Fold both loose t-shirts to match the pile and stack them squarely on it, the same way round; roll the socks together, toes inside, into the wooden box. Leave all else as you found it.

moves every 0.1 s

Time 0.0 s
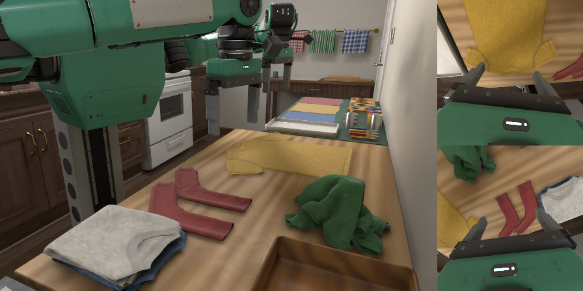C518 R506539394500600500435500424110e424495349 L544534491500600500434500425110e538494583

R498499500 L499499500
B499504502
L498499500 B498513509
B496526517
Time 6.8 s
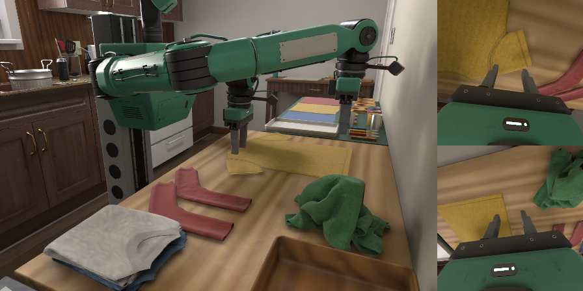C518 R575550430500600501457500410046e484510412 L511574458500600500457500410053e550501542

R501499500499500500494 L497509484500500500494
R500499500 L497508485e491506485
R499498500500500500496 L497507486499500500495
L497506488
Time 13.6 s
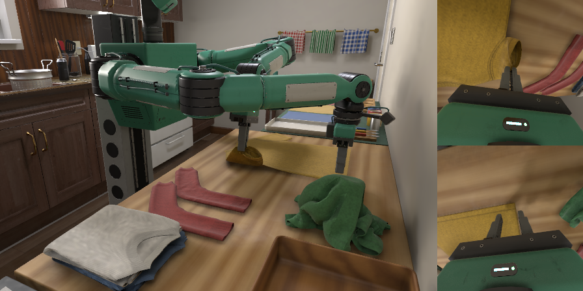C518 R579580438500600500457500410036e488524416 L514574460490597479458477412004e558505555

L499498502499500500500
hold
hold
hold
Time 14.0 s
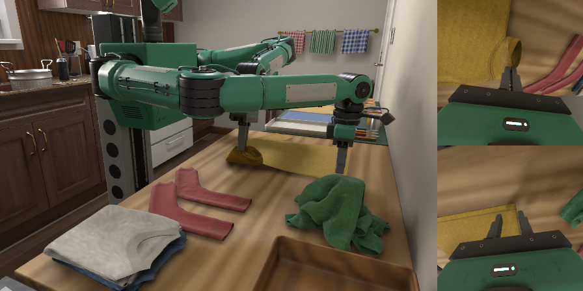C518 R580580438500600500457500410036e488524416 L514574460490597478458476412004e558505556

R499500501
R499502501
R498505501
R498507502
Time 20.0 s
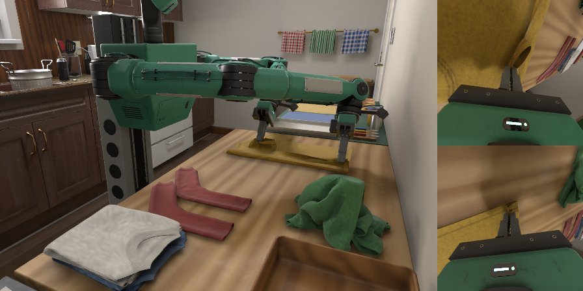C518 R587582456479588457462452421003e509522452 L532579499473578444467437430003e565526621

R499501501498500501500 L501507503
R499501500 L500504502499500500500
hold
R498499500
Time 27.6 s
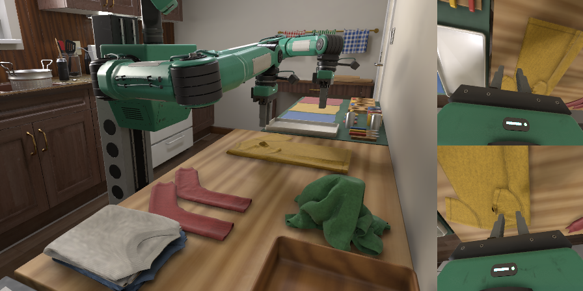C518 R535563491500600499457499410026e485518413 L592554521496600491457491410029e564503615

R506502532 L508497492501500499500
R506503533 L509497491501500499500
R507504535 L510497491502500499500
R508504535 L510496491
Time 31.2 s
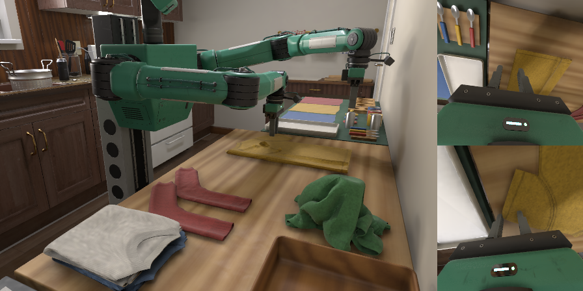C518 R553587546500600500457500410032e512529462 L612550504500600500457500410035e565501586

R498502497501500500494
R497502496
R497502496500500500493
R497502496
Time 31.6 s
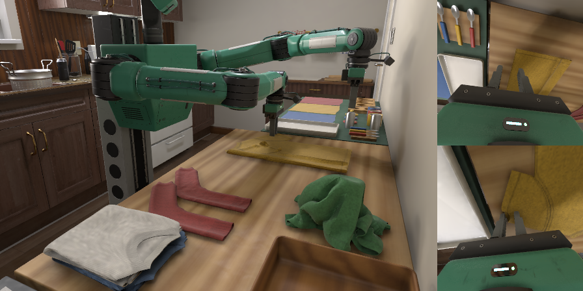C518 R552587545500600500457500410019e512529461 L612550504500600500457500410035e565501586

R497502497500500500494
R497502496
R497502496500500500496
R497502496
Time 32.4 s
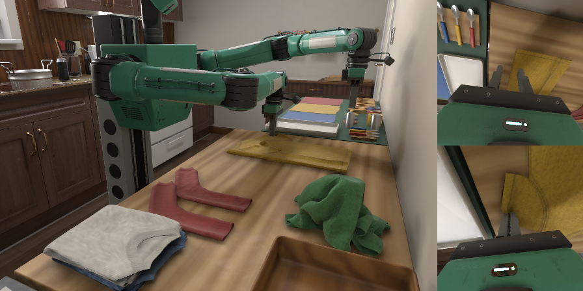C518 R551587543500600501457501410003e511529458 L612550504500600500457500410035e565501586

hold
hold
hold
hold
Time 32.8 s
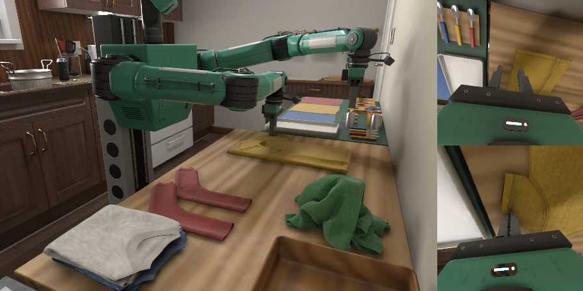C518 R551587543500600501457501410003e511529458 L612550504500600500457500410035e565501586

R498499498500500499500 L498504498
R498496498501500499500 L497509497
R498493497502500499500 L497513495
R497490497503500499500 L497514495
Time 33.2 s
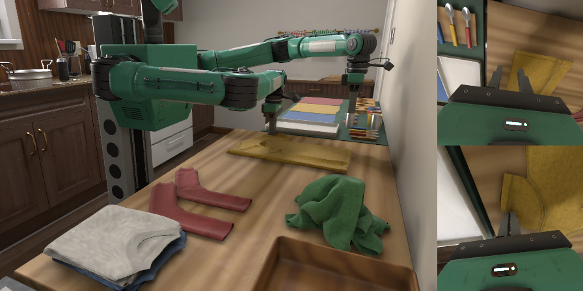C518 R551585542501600503457503410003e511528456 L611555503500600500457500410035e566503585

R497488497504500499500 L496516495e501506493
R498488496504500498500 L496517494
R497488496503500498500 L496518494
R497488496504500498500 L495520494
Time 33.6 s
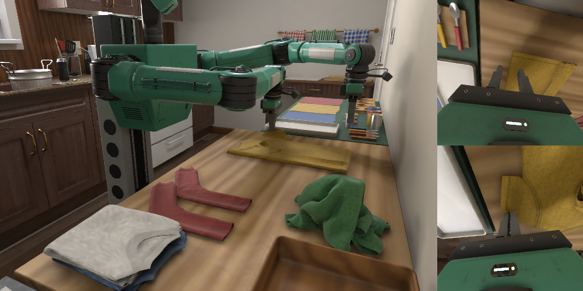C518 R550580541504600508457509410003e509527452 L610563500500600500457500410035e566506584

R497489495504500498500 L495520494
R496489494505500498500 L496519493
R495489493505500498500 L496519494
R495491492505500498500 L496518494
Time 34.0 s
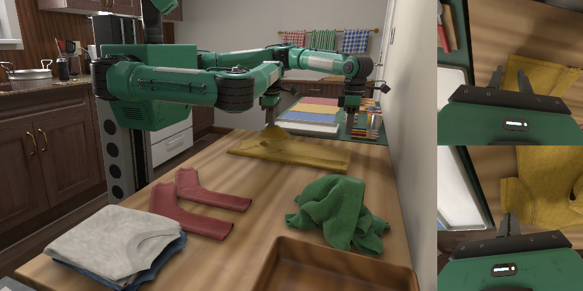C518 R549576538507599515458516411003e507527445 L609571498500600500457500410035e567511582

R496492493504500498500 L496516494
R496492493504500498500 L496515495
R496493494504500498500 L497513496e499505493
R496495494503500498500 L497510497
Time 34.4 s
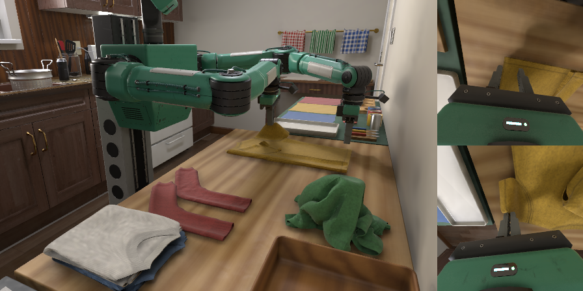C518 R548573535510597521458524412003e504528439 L608579496500600500457500410035e567515580

L498505498
R498498499
hold
R499499500
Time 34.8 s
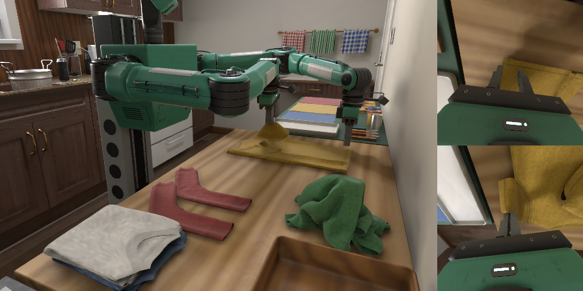C518 R547572534510597522459524412003e503528438 L608580495500600500457500410035e566515580

hold
hold
L499500500
L499502500
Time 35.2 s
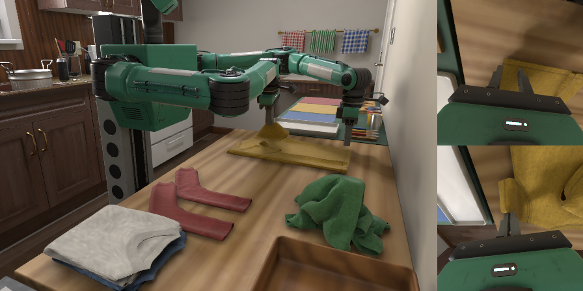C518 R547572534510597522459524412003e503528438 L608581495500600500457500410035e567515580

L499505500
L499507499
L499508499
R499499500 L499508500
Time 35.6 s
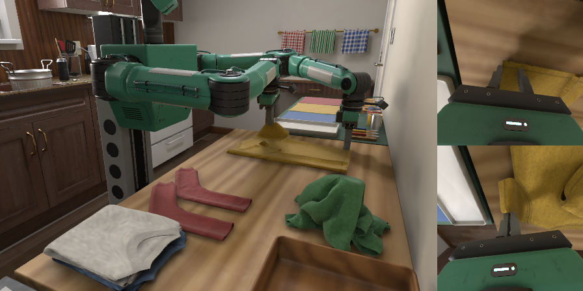C518 R547572534510597522459524412003e503528438 L608584495500600500457500410035e567517579

L499508500
L499508500501500500500
L499506499
L499505500
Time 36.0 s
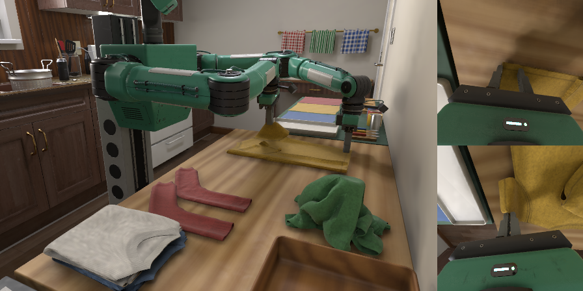C518 R547572535511597522459524412003e503528438 L608586495500600500457500410035e567519578

L499505500
L499505500500500500496
L498505499
L498505498501500500490
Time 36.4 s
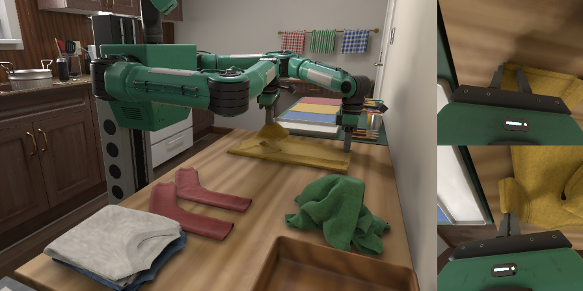C518 R547572535510597522459524412003e503528438 L608586494500600499457499410024e567519578

L497505497
L497505498501500500495
L497505497
L498505498501500500494
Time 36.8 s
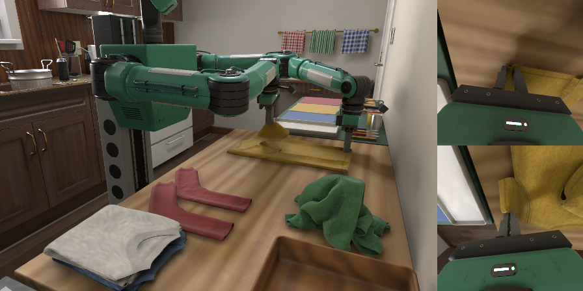C518 R547572535510597522459524412003e503528438 L607586494500600500457500410018e566519577

L497505497
L497505498501500500496
L497505497
L497505498500500500495
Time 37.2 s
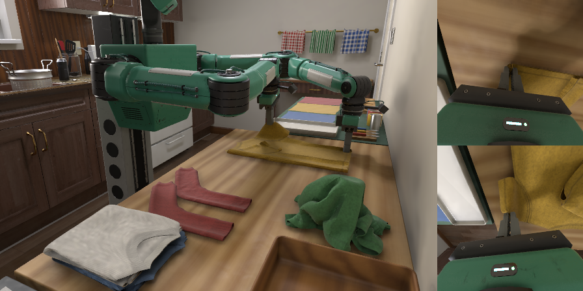C518 R547572535510597522459524412003e503528438 L607586492500600500457500410004e566519576

L497505497
L497505497
hold
hold
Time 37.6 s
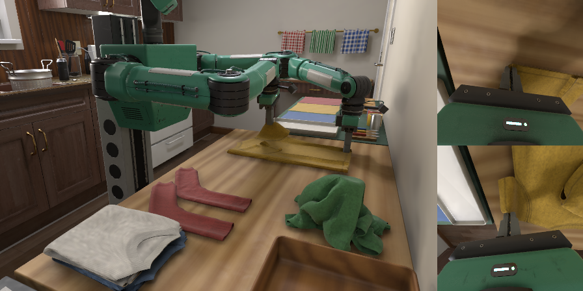C518 R547572535510597522459524412003e503528438 L606586492500600500457500410004e566519576

hold
hold
hold
hold
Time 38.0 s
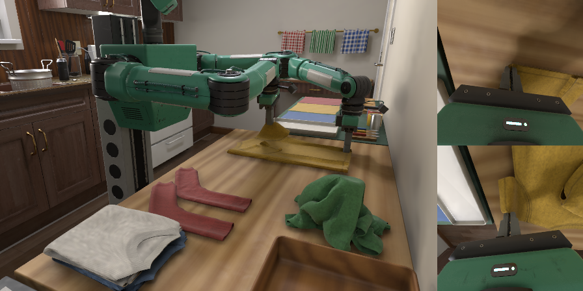C518 R547572535510597522459524412003e503528438 L606586492500600500457500410004e566519576

R499497498501500500500 L498503499501500500500
R498495496 L498501499502500499500
R497494495502500499500 L497498498502500499500
R496494495502500499500 L497496498502500499500
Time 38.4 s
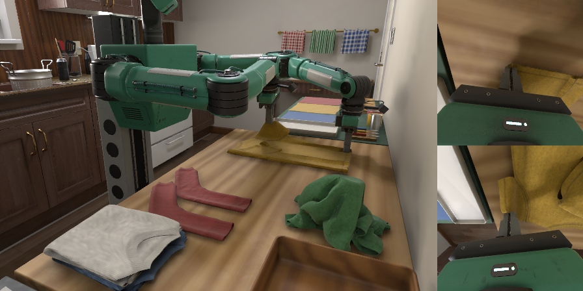C518 R547571533511596524459526413003e502528436 L606586491501600502457502410004e566519574

R496493494502500499500 L498494498502500499500
R495493493503500498500 L498492498502500499500
R495493492 L497492498502500499500
R494493490503500499500 L497492497503500499500
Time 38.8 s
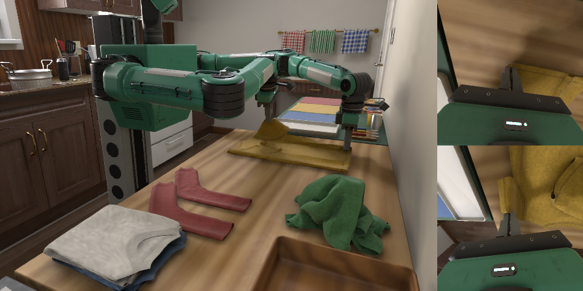C518 R545568530513595527459530414003e500528431 L606584490502600505457505410004e565517572

R494493489504500499500 L497492496504500498500
R493493487504500498500 L496492495504500498500
R492492486504500498500 L496492494505500497500e494493483
R491492485504500498500 L496492493505500497500
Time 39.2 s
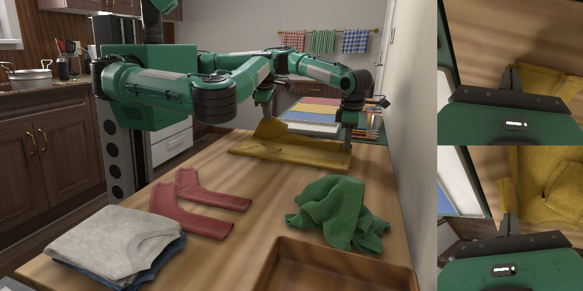C518 R542565524516593533460537416003e494529424 L604580488506599512457514411004e563514567

R491493483504500498500 L496493493505500498500
R491495482504500498500 L496495493505500498500
R491497483504500498500 L495496493505500497500
R491500483505500498500 L496498494506500497500
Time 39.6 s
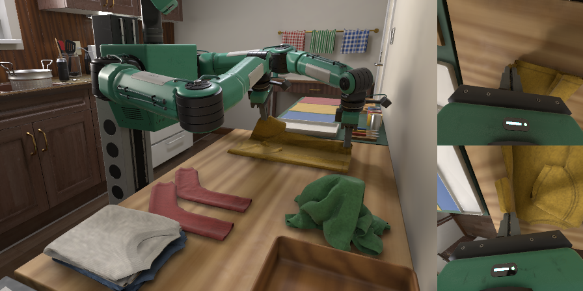C518 R539563517518591538461542418003e487531415 L603579485509598519458521412004e561513560

R491503483505500498500 L496499494506500497500
R490505483505500498500 L496500494506500497500
R490507483505500498500 L496500494506500497500
R491508483504500498500 L496500494506500497500
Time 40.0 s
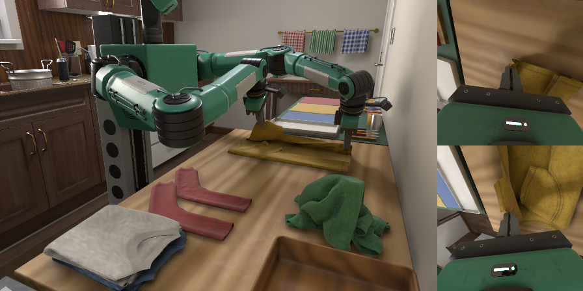C518 R534566508521586546463551422003e476537406 L601579481513595529459532414004e557513552

R492509484504500498500 L496500494506500497500
R493509486504500498500 L496501496505500497500
R493509488504500498500 L497501496505500497500
R494509489504500498500 L497501497505500498500
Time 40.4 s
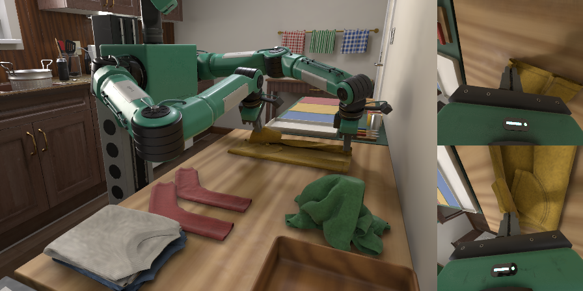C518 R532570501524582551465557426003e466542400 L600579479517592536461540417004e553515545

R494510489504500498500 L497502497504500498500
R494510491503500498500e482507492 L497502497503500498500
R495510492502500499500 L497503498503500498500
R496510493502500499500 L497503498504501498500
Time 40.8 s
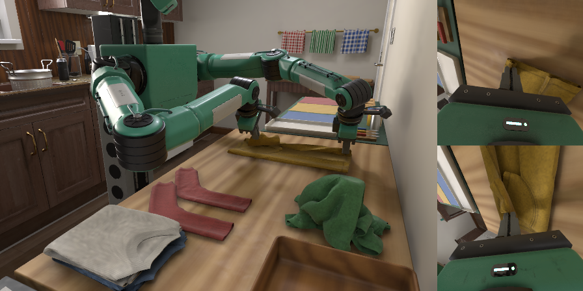C518 R529575497526580555466561428003e458545396 L599581477520589541462546420004e550517540

R497510494503500499500 L499503499504500498500
R496510495503500499500 L498503498503500499500
R497508496502500499500 L498503499502500499500
R497507497501500499500 L498503500502500499500
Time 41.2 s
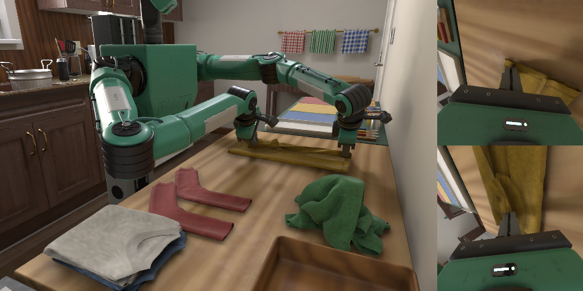C518 R528579494527577558467564431003e452549394 L599583475521587545463550422004e547520535

R499504499 L499501502501500499500
hold
hold
hold
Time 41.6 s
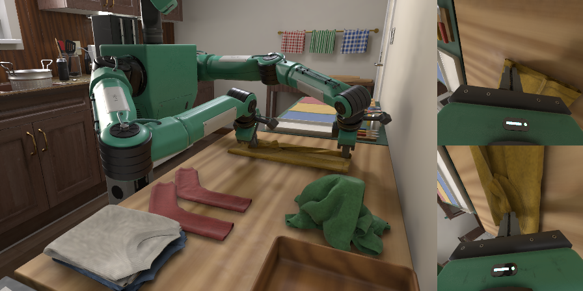C518 R528580494527577558467564431003e450550394 L599583476522586545463550422004e547520534

R499499501
L499499501
R499499502
R499499503
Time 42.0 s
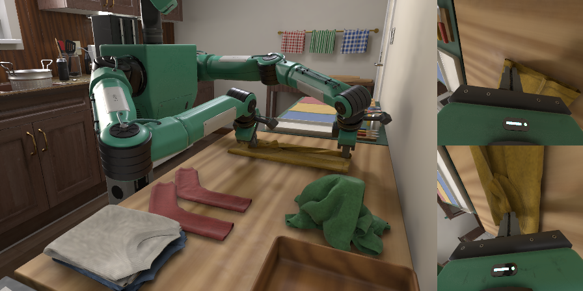C518 R528580494527577558467564431003e450550394 L599583475522586545463550422004e546520534

hold
hold
R500499501
hold
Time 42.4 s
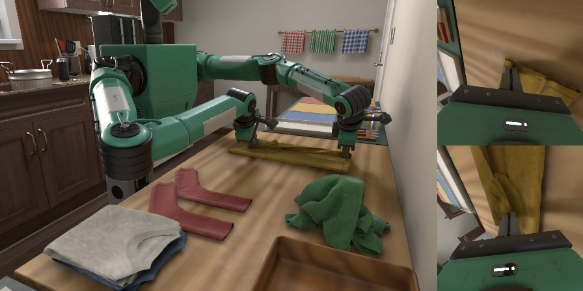C518 R528580494527577558467564431003e451550394 L599583475522586545463550422004e546520534

R500499501500500500510 L500499503500500500510
R499500501500500500504 L500499504500500500504
L500499504500500500507
R499500500
